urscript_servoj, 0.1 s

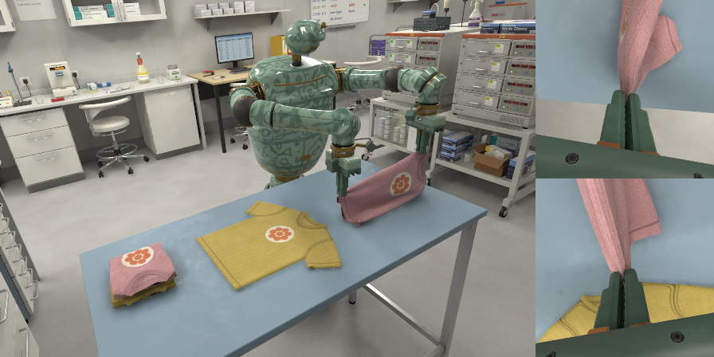R joints 111 30 -103 74 -112 101 108, 616 -201 104, 0 0 -100, 99 -11 0, 3. L joints 110 5 -87 42 134 -122 -17, 655 91 173, -1 1 -100, -99 12 1, 3. Torso joints 226. Base. Camera 1318 -837 606, -79 44 -43, 51 86 -7
servoj([1.9431, 0.5233, -1.7898, 1.2848, -1.9599, 1.7656, 1.8773]) # right
rq_move(248) # right
servoj([1.9198, 0.0909, -1.5165, 0.7402, 2.3352, -2.1219, -0.3044]) # left
rq_move(247) # left
set_torso([0.226])
set_base([0.000, 0.000, 0.0000])

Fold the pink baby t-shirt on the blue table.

servoj([1.9415, 0.5291, -1.7866, 1.2958, -1.9646, 1.7565, 1.8882]) # right
rq_move(254) # right
servoj([1.9193, 0.1088, -1.5173, 0.7795, 2.3184, -2.1029, -0.2956]) # left
rq_move(255) # left
set_base([0.000, 0.000, -0.0002])
